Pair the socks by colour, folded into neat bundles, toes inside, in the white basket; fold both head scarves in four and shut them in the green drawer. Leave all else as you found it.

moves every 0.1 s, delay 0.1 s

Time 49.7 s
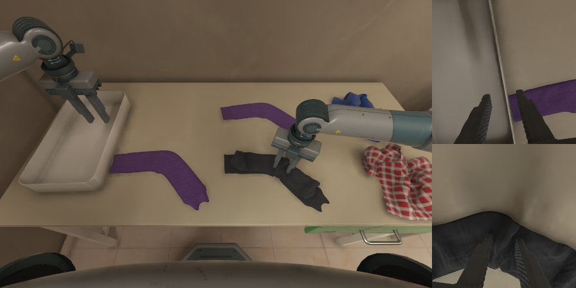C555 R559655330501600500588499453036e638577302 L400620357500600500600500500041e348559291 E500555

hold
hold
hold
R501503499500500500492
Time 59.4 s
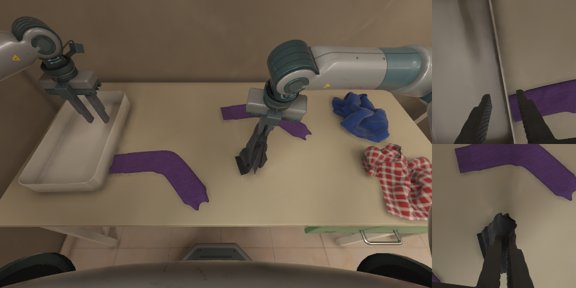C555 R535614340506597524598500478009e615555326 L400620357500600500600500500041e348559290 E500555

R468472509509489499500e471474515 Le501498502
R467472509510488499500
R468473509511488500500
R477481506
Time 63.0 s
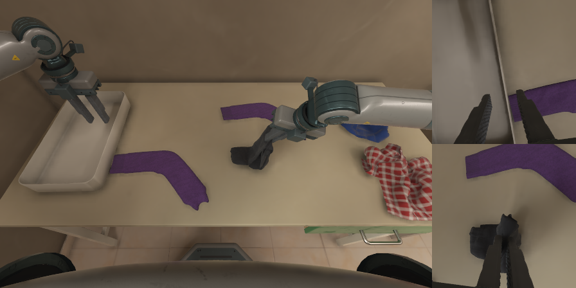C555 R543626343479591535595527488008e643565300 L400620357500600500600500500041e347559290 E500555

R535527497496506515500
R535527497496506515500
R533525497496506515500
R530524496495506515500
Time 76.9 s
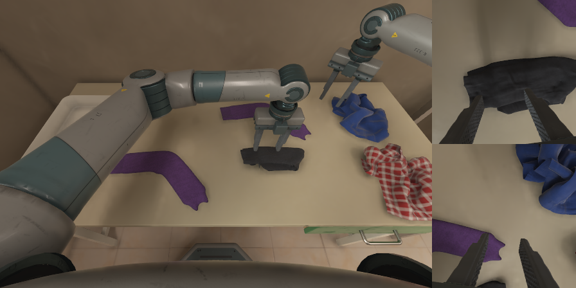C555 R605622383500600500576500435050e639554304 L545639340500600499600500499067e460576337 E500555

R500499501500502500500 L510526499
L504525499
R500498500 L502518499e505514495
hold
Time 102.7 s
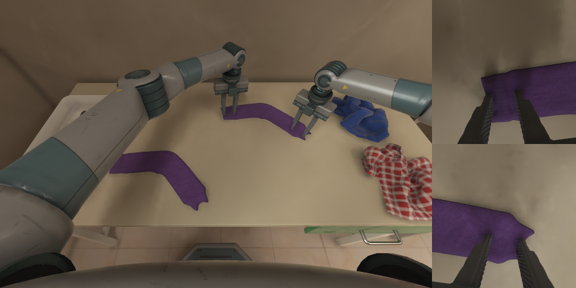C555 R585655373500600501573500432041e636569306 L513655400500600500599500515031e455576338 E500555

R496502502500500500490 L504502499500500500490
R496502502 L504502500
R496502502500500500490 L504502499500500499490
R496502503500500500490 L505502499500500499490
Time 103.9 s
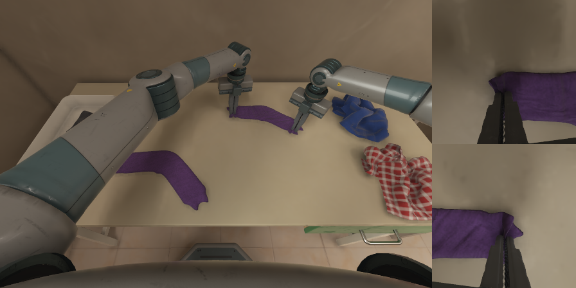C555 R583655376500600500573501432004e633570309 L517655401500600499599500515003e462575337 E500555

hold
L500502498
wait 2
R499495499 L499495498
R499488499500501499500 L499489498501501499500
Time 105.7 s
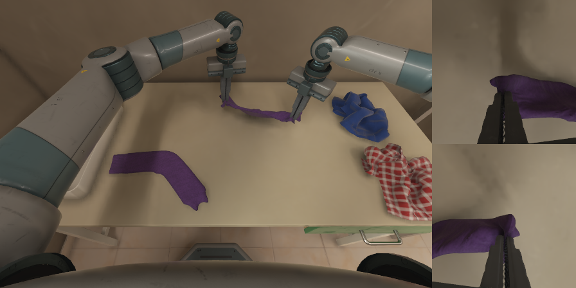C555 R571630371500600500572500430004e632560311 L506630396501600501599499514003e441564341 E500555

R466478484 L467479485
R466480483500501500500 L467479485500501501500
R463485482 L463485484500501501500
R460491480e481497516 L460491482
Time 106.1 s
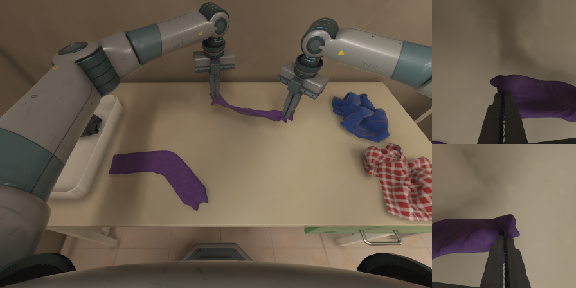C555 R561624366500600500571500430004e629558315 L496624391501600501599499513003e428562341 E500555

R457496480500501500500e478498518 L457497481499501500500e457507491
R456498479 L456499480
R455499479 L456499480499501500500
R455499478500501500500 L456498481
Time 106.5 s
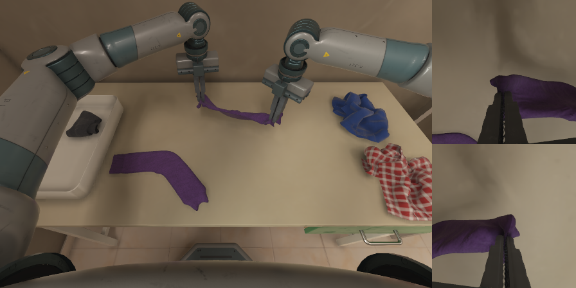C555 R547623360501600500571500429004e623557320 L483623386500600501599499512003e414563338 E500555

R456499478 L457499480500501500500
R456499478 L457499480
R456499478499501500500 L457500480500501500500
R456499479 L456499481
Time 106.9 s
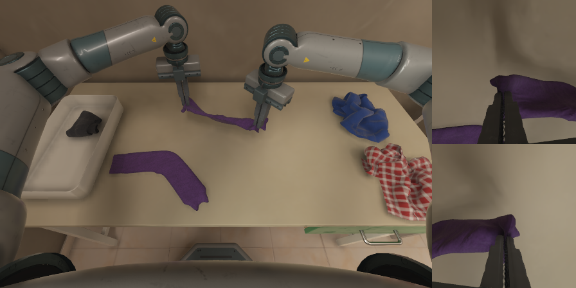C555 R535622354501600500570500429004e614558326 L471622380501600501599499511003e399563334 E500555

R456499479500501500500 L456499481499501500500
R456499479500501501500 L457499481
R456499478 L457499481499502500500
R456499478500501501500 L458499480
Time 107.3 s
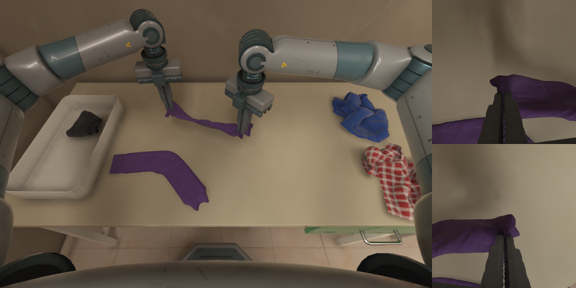C555 R521622348501600500569499428004e603559332 L457623375501600501599499510003e386564327 E500555

R457499478500501500500 L457498480500501501500
R457499479500501500500 L457499480500501501500
R457499479500501500500 L457499481
R458499479 L459499481
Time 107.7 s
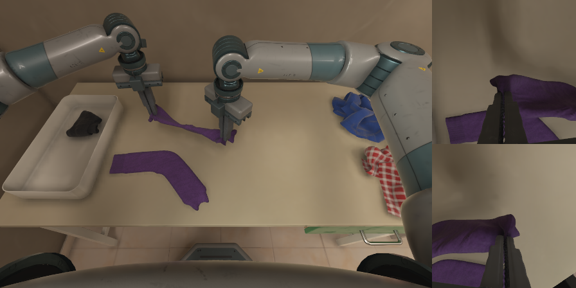C555 R505622340501600500568499427004e591560337 L441622368501600501600499509003e374563319 E500555

R464500482e463501508 L465500484
R472502485e471499506 L472502487
R478504488e477502504 L478504489
R482506490 L482505491
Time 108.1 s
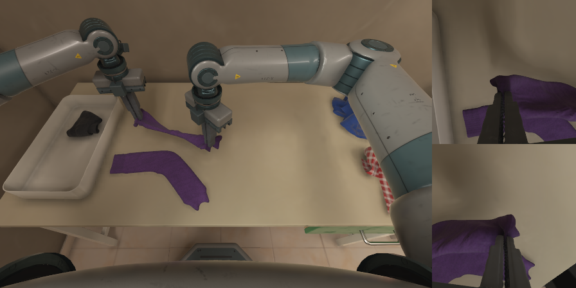C555 R494623335501600500568499427004e578560340 L431623364501600501600499508003e365563311 E500555

R487508493 L488508493
R493512495 L493511495500501500500
R497514497 L498515497
R500516497 L500516497
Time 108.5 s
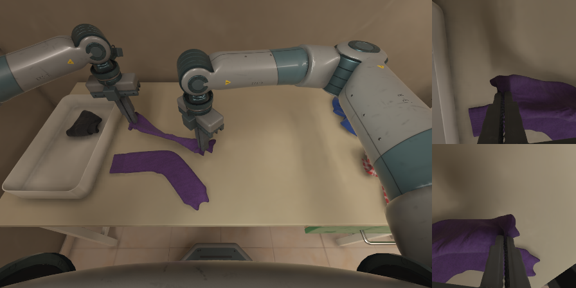C555 R489626333501600500568499427004e573561341 L426626361501600500600499508003e361564307 E500555

R498517492 L499516493
R496518487 L496517487
R494518482 L493518483
R492518481 L492518481
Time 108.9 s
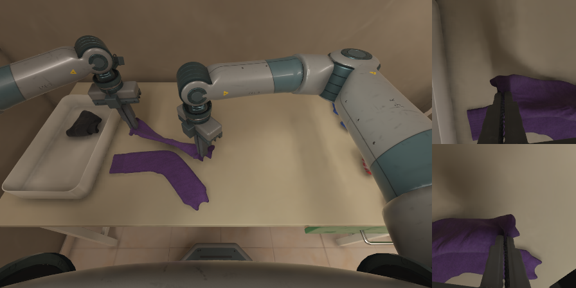C555 R488631331501600500568499427004e572565340 L425631360500600500600500508003e359566305 E500555

R492518480 L492518480
R492519479 L492518479
R492518479 L492518479
R492519478 L491518478
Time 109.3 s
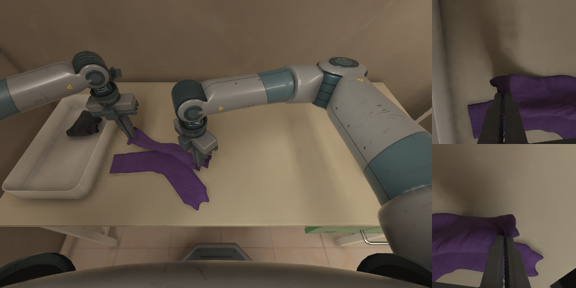C555 R486637326501600500568499427004e569570340 L422637354501600501600499508003e356569300 E500555

R492518478 L491518478
R492519478 L491519478
R491519478 L492519478
R491519477 L491519478
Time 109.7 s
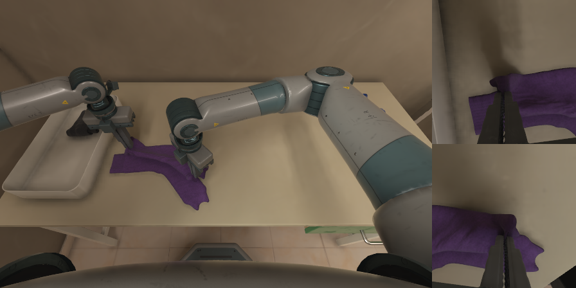C555 R483643319501600500568499427004e564575339 L419643347501600500600499508003e352571294 E500555

R489521474 L490521474
R488523471 L488522471
R491520476 L490519476
R494514483 L493514484
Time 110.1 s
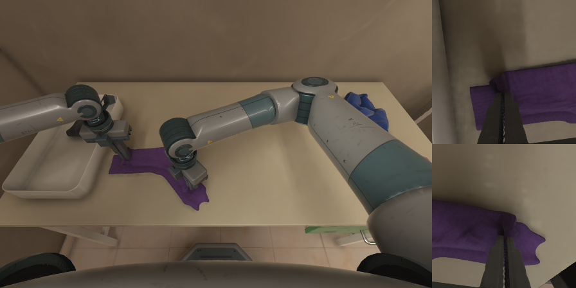C555 R478651310501600500568499427004e559581338 L415651338501600500600499508003e349572288 E500555

R498508492 L498508492
hold
hold
hold
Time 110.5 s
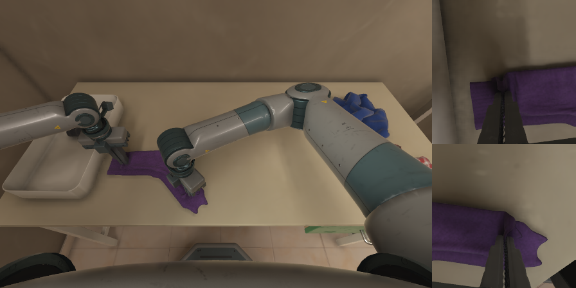C555 R477654307501600500568500427004e556584337 L414654336501600501600499508003e347573285 E500555

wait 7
R502499498500501500505 L499501498499500501510
R503497497500501500512 L498499498499499501513
R503496497 L497498498
R503494497500500501508 L497495499499499501507
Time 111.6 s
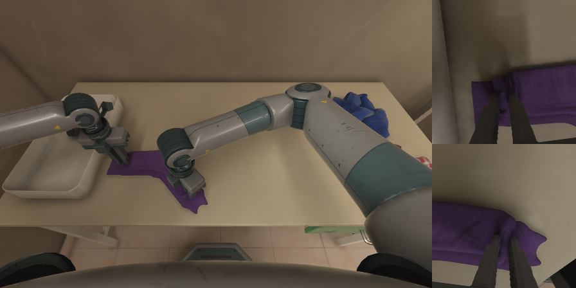C555 R477654307501600500568500427015e556584337 L414654336501600500600499508016e347573285 E500555

R503487497 L496488499e498492500
R504479496500500500506 L496479499500500501507e497487500
R504472496 L496472499
R503470497500500500508 L495468500500500500507
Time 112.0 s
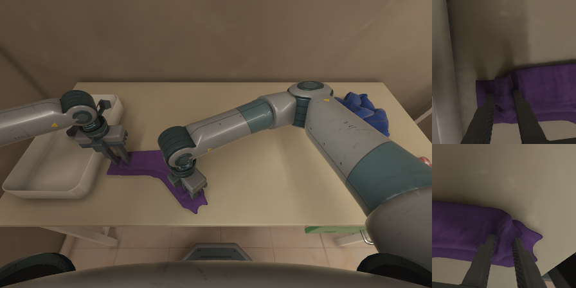C555 R478651306500600500568500426030e557582337 L412651335500600499600500509030e347571284 E500555

R495473506500496500500 L491466504500501500500
R488478516500492500507 L486465509500501500506
R482482524500490500500 L482464513500502500500
R479483527500488500508 L480464514500502500507
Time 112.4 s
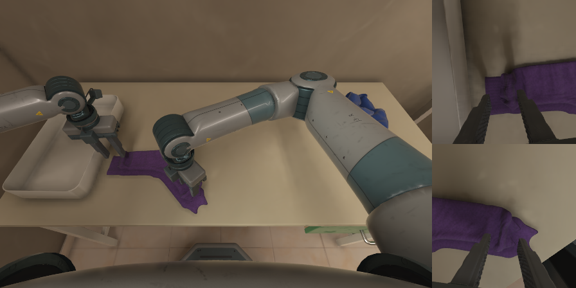C555 R477642308500600500570500429045e556576339 L409641337500600500600500508043e345566283 E500555

R478484528500488500500 L480463515500502500500
R478485528500488500504 L478464515500502500508
R476491529500487500500 L474466516500502500500
R473498530501487501504 L469471517500502500508
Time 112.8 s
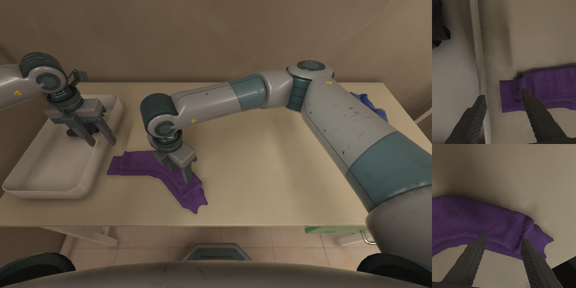C555 R470637317501600499579499438057e552571340 L403630342500600500600500506058e343561281 E500555

R470503531501486501500 L465474518500502501500
R471506531501487501500 L465477517
R479504522 L474483512
R489502512501495500500
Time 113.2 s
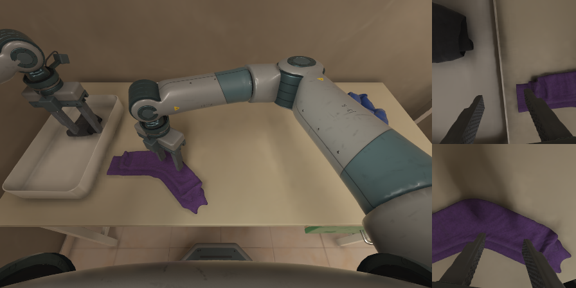C555 R461637327500600499587499451061e545569340 L392621348500600499600500504066e342558280 E500555

hold
L500497500
L501498499
R501499499500500501500
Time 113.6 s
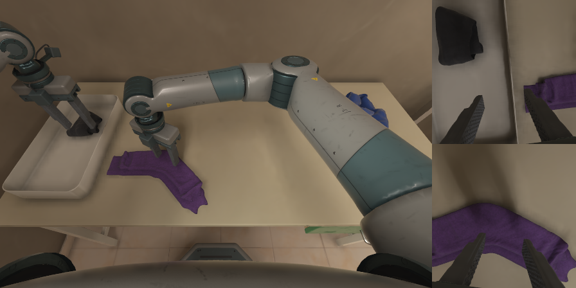C555 R458638330501600500589499455061e542568339 L389619349500600499600500503066e342557279 E500555

hold
hold
R501499499
hold
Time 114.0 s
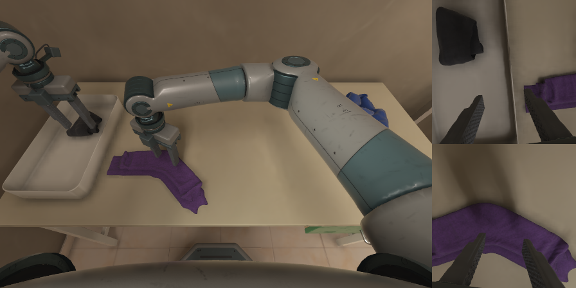C555 R458638330500600500589500455061e543568339 L388619350499600500600501503066e342557279 E500555

R502500499 L503499499
R503500499
hold
R502499499
hold
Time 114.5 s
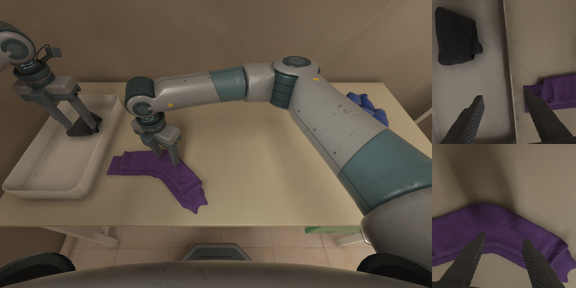C555 R459638330500600500589500455061e543569339 L389619350499600500600501503066e342557279 E500555

hold
R499508499
R498517500500499500500
R497524500
R497526500500498500500
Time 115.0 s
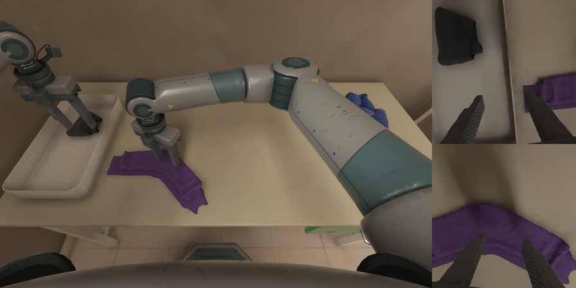C555 R458639330500600500589500455061e543570339 L389619350499600500600501503066e342557279 E500555

R497526501
R497525500
R498518500500499500500
hold
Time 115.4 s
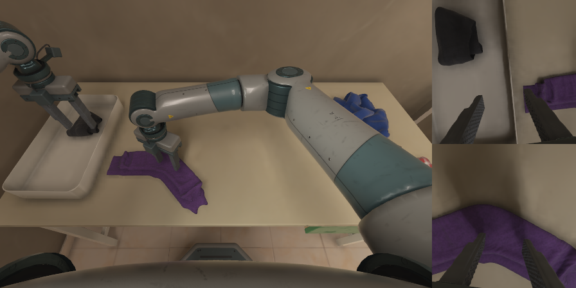C555 R457648330500600500590500457061e541575338 L389619350499600500600501503066e342557279 E500555

R500503499
hold
hold
R501499499
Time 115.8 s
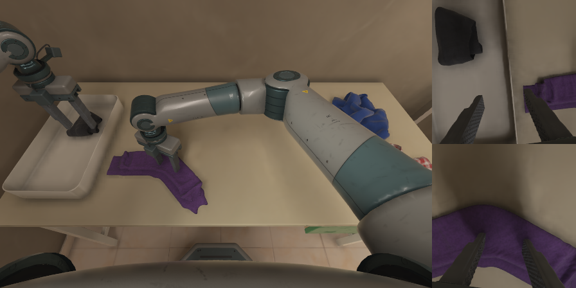C555 R456652331500600500590499457061e541576337 L389619350499600500600501503066e342557279 E500555

R501500499
R501501499
R501502499
R501503499
R501503499
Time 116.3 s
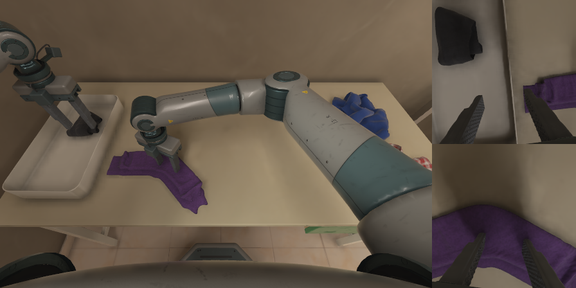C555 R456652331500600500590499457061e541576337 L389619350499600500600501503066e342557279 E500555

R501503499
R501503499
R501503499
R501503499501500500490
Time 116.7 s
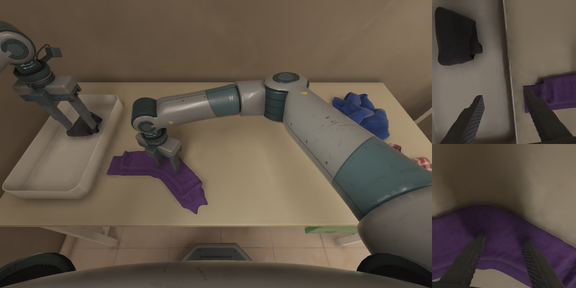C555 R457654331500600500590499457061e541577337 L389619350499600500600501503066e342557279 E500555

R501503500501500500490
R501503500
R501503499500500500500
R501502499500500500493
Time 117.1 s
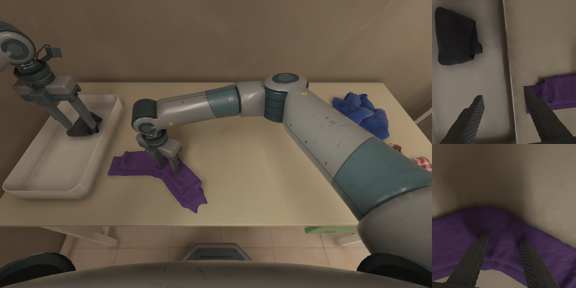C555 R456654331500600500590500457051e541577337 L389619350499600500600501503066e342557280 E500555

hold
hold
hold
R501502499500500500492 L501498499
hold
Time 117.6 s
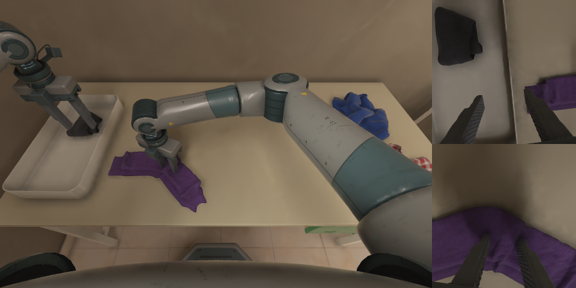C555 R456654331500600500590500457044e541577337 L389619350499600500600501503066e342557280 E500555

hold
hold
R501502499500500500492
hold
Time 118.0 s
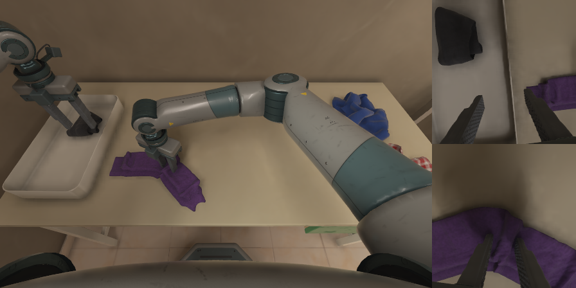C555 R456654331500600500590500457028e540577337 L389619350499600500600501503066e342557280 E500555

hold
hold
R502502499500500500493
hold
hold
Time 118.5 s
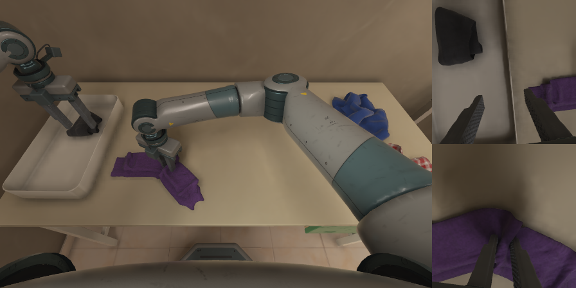C555 R456654331500600500590500457022e541577337 L389619350499600500600501503066e342557280 E500555

hold
R501502500500500500491
hold
hold
hold
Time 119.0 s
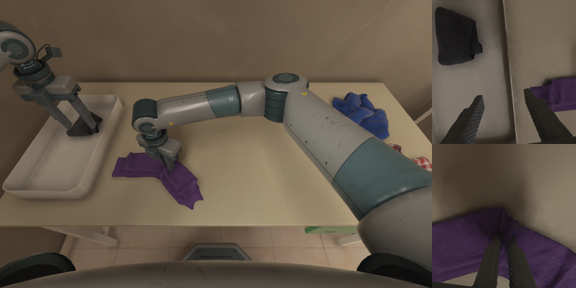C555 R456654331500600500590500457013e541577337 L389619350499600500600501503066e342557280 E500555

R501502499500500500495
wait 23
R502503499
hold
R501502499
hold
hold
hold
hold
hold
hold
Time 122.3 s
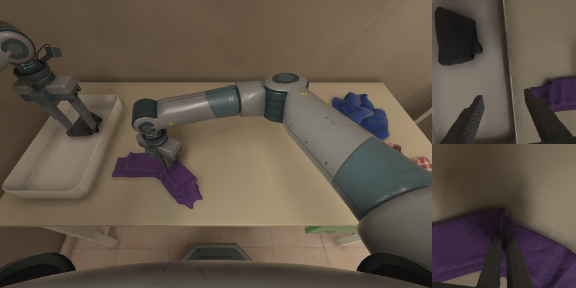C555 R456654331500600500590500457008e541577337 L389619350499600500600501503066e342557280 E500555

L501499499
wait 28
R501494500
R501488500
R501481501
R501477501
R502469503502498499500
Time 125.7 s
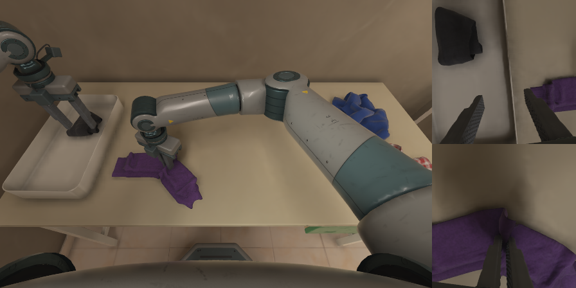C555 R456652331500600500590500457008e541576337 L389619350499600500600501503066e342557279 E500555

R502463505505496498500
R501457507507494497500
R501456508508493497500
R501455508508493497500
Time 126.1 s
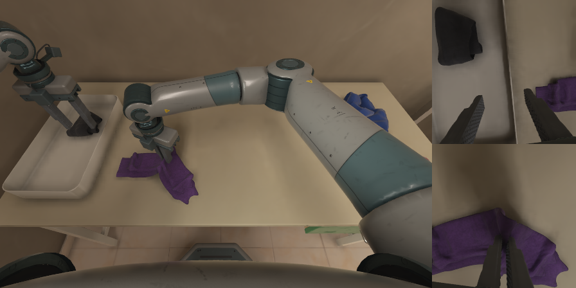C555 R457643332501600503592500460008e540568339 L389619350499600500600501503066e342557279 E500555

R502456509508493497500
R503456510508492497500
R505458512509490497500
R506459513510489497500
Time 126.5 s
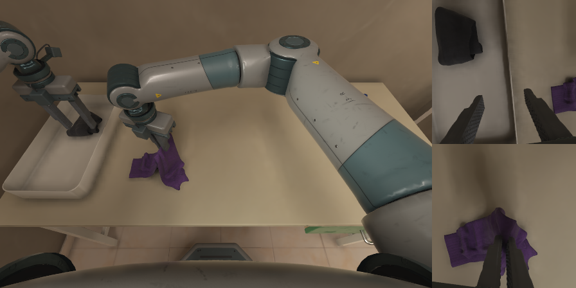C555 R457629335504599512594500467008e538557340 L389619350499600500600501503066e342557279 E500555

R507461514510489497500
R508461514510489497500
R508461514510489498500
R510463513510489498500
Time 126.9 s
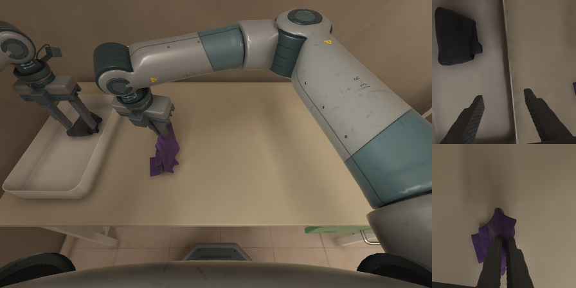C555 R459614340505597524598500480008e539546340 L389619350499600500600501503066e342557279 E500555

R511466512510489499500
R512469511509489499500
R512472510509489499500
R509479507
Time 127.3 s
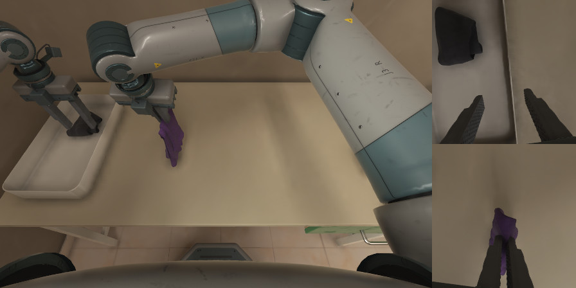C555 R462603345503593535600500492008e543537340 L389619350499600500600501503066e342557280 E500555

hold
hold
hold
hold
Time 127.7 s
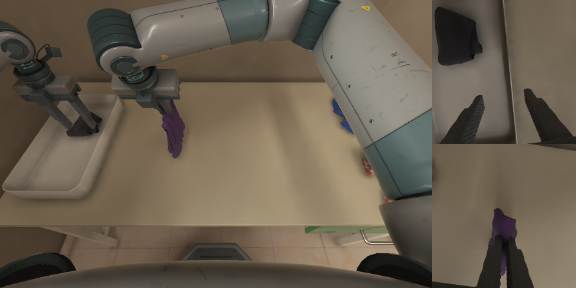C555 R463598347501591540600500499008e545533340 L389619350499600500600501503066e342557280 E500555

hold
hold
hold
hold
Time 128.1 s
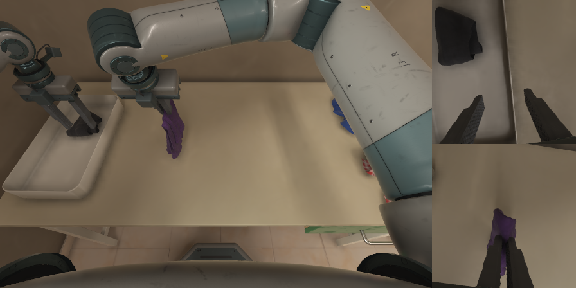C555 R464598347501591540600499499008e545533340 L389619350499600500600501503066e342557279 E500555

hold
hold
hold
hold
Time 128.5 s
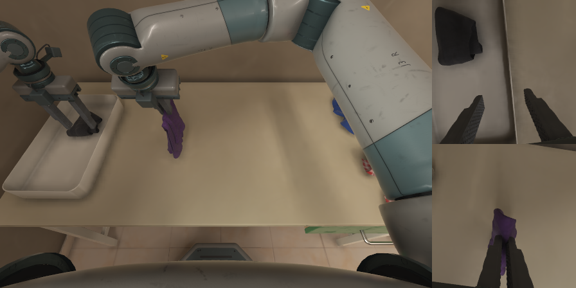C555 R464598347501591540600499499008e545533340 L389619350499600500600501503066e342557279 E500555

hold
hold
R505508498501499501500
R509517497
R515523496500500503500
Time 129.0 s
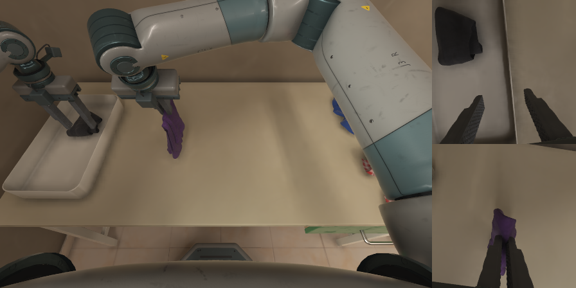C555 R464599347501591541600500499008e546533340 L389619350499600500600501503066e342557279 E500555

R519523497499501504500e523522505
R521522497499501505500e528525505
R522523497498502505500e529525504
R525525497498502507500
